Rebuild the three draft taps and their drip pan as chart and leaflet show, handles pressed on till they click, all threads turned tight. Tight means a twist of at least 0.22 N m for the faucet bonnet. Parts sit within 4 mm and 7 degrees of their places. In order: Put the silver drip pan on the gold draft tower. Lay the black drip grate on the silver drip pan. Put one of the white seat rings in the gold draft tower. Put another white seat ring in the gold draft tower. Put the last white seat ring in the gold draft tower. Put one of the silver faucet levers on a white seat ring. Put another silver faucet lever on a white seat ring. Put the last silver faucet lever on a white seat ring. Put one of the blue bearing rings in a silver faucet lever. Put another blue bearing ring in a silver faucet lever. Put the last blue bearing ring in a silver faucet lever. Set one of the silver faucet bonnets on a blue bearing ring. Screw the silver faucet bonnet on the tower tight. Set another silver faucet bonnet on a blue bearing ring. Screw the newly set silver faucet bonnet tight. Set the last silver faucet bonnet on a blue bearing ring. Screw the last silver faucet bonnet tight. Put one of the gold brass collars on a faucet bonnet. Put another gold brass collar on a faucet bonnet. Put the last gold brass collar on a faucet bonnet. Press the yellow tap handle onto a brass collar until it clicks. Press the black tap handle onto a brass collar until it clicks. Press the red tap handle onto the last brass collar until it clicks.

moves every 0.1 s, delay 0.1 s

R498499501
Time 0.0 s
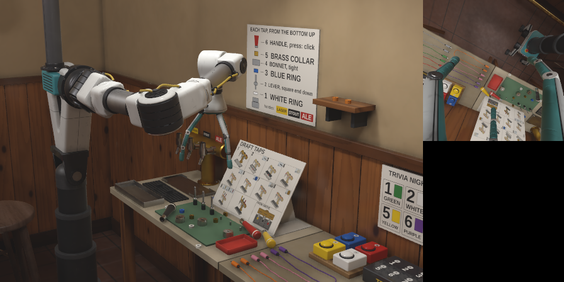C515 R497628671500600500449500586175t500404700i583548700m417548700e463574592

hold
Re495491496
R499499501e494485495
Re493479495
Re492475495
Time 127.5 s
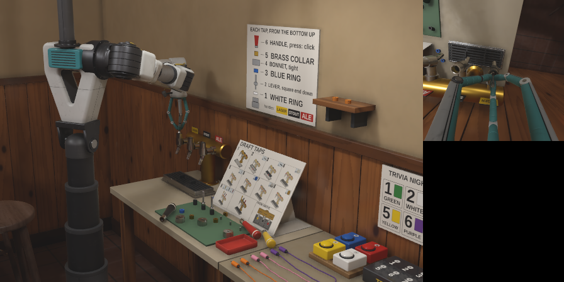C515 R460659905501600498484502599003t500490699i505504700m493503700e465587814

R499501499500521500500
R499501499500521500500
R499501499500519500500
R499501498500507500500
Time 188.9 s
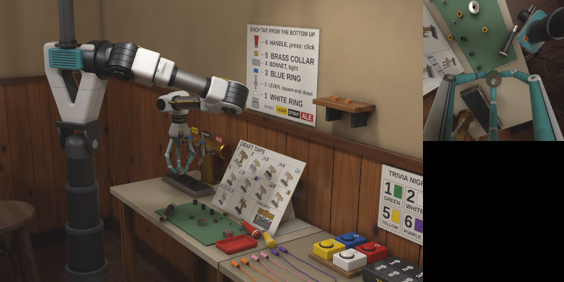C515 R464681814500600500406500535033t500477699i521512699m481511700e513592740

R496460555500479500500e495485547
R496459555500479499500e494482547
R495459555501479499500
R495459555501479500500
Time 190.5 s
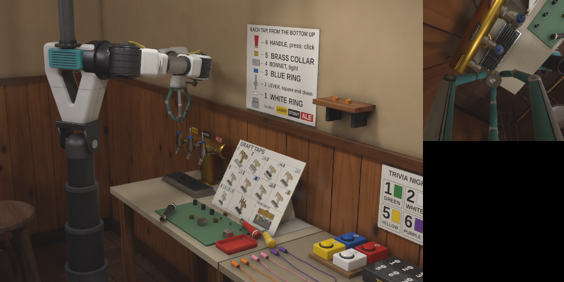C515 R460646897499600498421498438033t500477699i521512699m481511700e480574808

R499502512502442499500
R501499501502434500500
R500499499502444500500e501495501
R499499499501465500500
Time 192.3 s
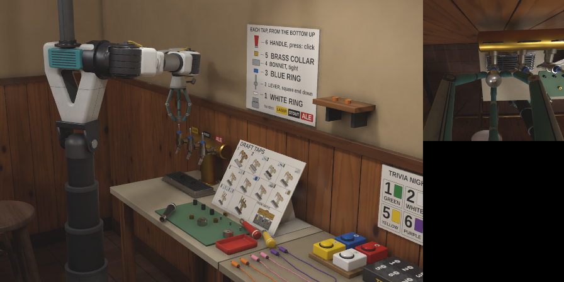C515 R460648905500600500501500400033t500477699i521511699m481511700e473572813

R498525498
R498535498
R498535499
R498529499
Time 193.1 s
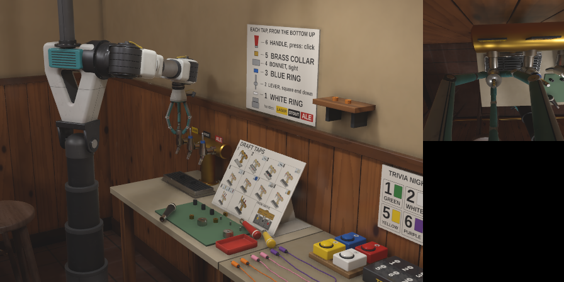C515 R460664905500600500501500400033t500477699i521512699m481511700e470580813

hold
hold
R499500499500522500500t500508498i486493496m512493496
R499500499500544500500t500512497i482491494m516490494
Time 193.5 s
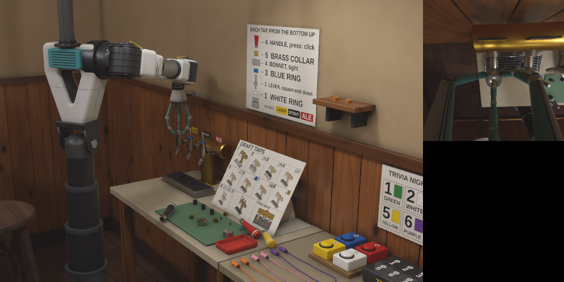C515 R460664905500600500500500400033t500477699i521512699m481511700e470580813

R499500499500561500500i481491494m517489494e497504502
R499500499500566500500
R499500499500568500500i481492494m516489494
R499500499500568500500
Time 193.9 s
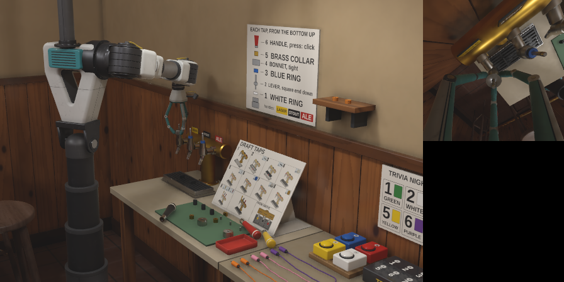C515 R460664905500600500436500423032t500477699i521511699m482511699e470581813

R499500499500568500500e496505502
R498500499499568500500
R498500499499568500500
R498500498500568500500
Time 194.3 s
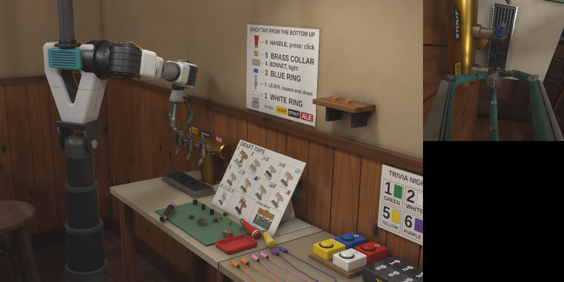C515 R460664905500600500400500493032t500477699i521511699m482511699e469583813

R498500498500567500500e497505502
R498500498500567500500
R498500499500567500500
R498500499500568500500
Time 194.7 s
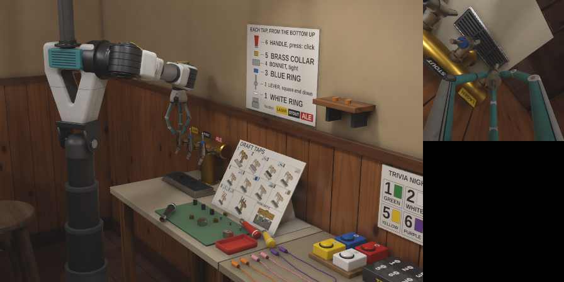C515 R460664905500600500425500566032t500477699i520511699m481511699e469585813

R498500499499568500500e493505501
R498500499499568500500
R497500499500568500500
R497500499500568500500
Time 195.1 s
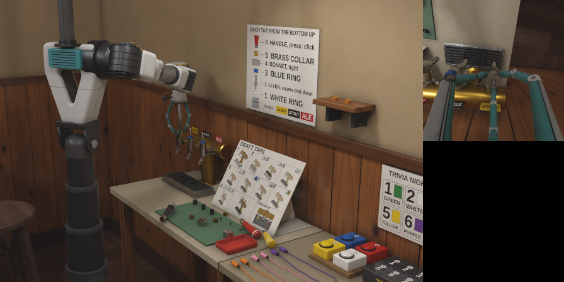C515 R460664905500600500496500600032t500477699i520511699m481511699e467587813

R497500499500567500500t500513496i482493494m516488494e494507501
R497500499500567500500
R497500499500567500500
R498500499500568500500e494507501
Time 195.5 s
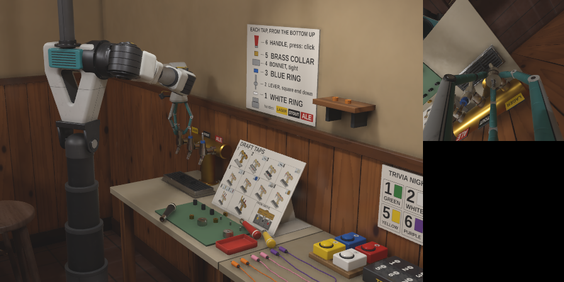C515 R460664905500600500569500572032t500477698i519512699m480511699e466590813

R498500499500568500500
R498500499500568500500
R498500499500568500500
R498500499500568500500i483491495m518489494e492507502
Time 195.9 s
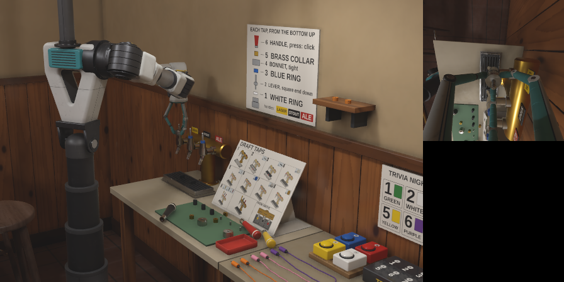C515 R460664905500600500600500500032t500478698i519512699m480511699e464593812

R498500499500567500500
R498500499500564500500t500509498i487493497m514492496
R498500499500545500500t500503499i495498499m504497499
R498500500500524500500t500499500i500501500m499500500
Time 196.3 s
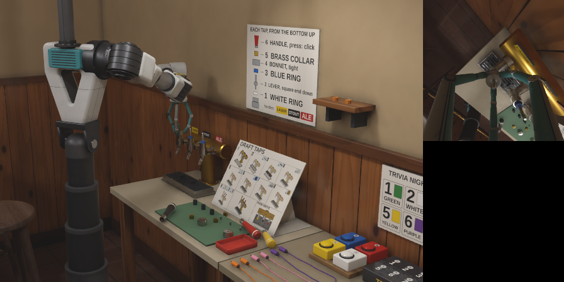C515 R460664905499600500572500430032t500477698i520511699m481511699e462596812

Rt500499500i500501500m498500500
Rt500498500i501501500m498500500
Rt500498500i501501500m498501500
Rt500496500i503502500m497501500
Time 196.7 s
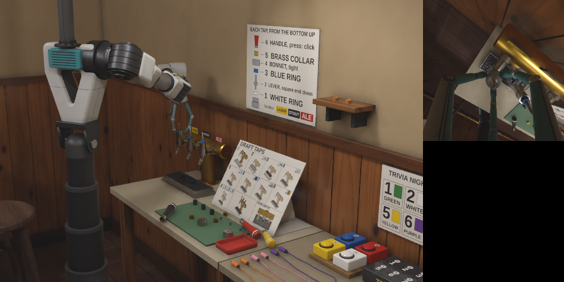C515 R460665905499600500562500422037t500475698i522513699m478512700e461597813

Rt500498500
Rm497502500
Rt500499501i501500500
Rt500498501i501500500
hold
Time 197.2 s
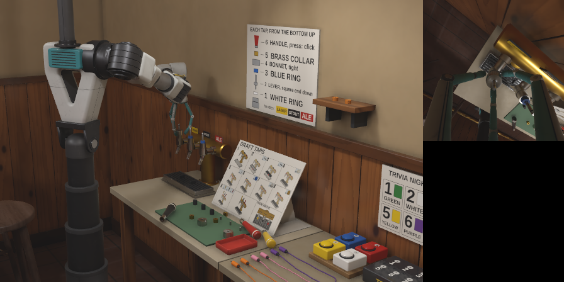C515 R460665905499600500562500422045t500471699i525515699m474514700e461597812

Ri501500500
Rt500499500
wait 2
R499499499500478500500
R499499499500456500500e505490502
R499498499500439500500
R499498499500434500500
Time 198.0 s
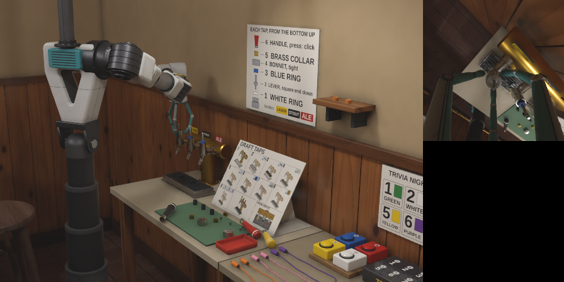C515 R460665905499600500577500437046t500470699i525515699m474515700e462596813

R498499498500433500500
R498499499500433500500
R498498499500433500500e505489501
R499498499500433500500
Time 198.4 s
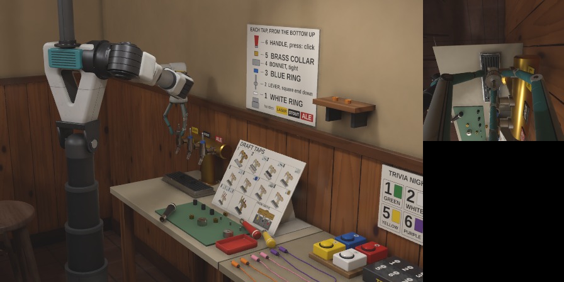C515 R460665905500600499599500510046t500470699i525515699m474515700e464593813

R499498499500433500500
R499498499500433501500
R498499499500432501500
R499499499500432500500e503490502
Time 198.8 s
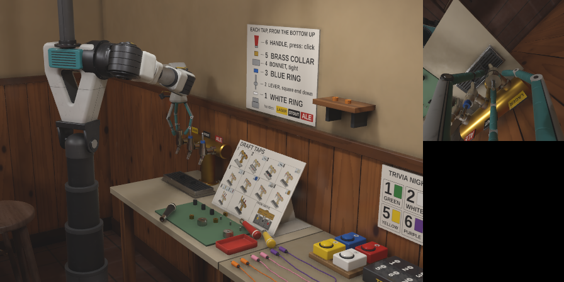C515 R460665905500600500562500578046t500470699i525515699m474515700e466590813

R499499499500432500500
R499498499500433500500
R498499498500433500500
R498498499500433500500
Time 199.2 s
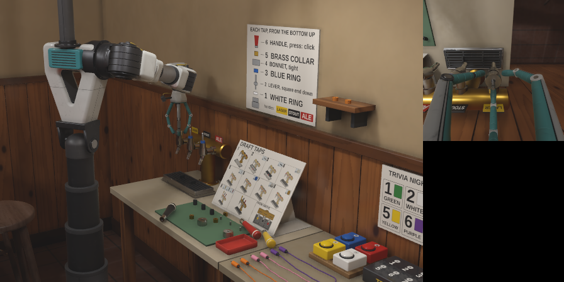C515 R460665905500600500486500599046t500470699i525515699m474515700e467587813

R498499499500432500500e500492502
R498498499500432500500
R498499499500433500500
R499499499500433500500
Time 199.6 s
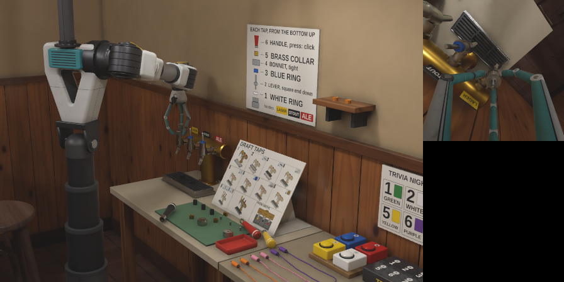C515 R460665905500600500419500559046t500470699i525515699m474515700e468585813

R499499499500433500500
R499498499500432500500e500492503
R498498499500432500500
R499498499500432500500
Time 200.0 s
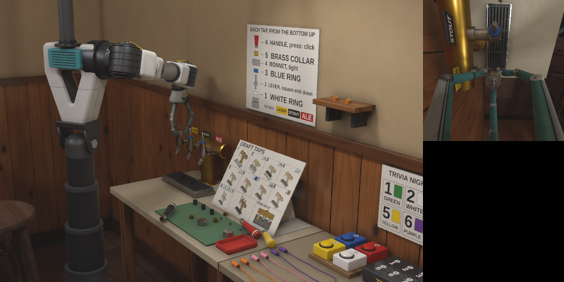C515 R460665905500600500401500483046t500470699i525515699m474515700e469583813

R499499499500433500500
R499499499500433500500t500503500i498499500m503499500
R498499499500433500500t500505500i496498500m505497500
R498498499500436500500t500505500e499494501
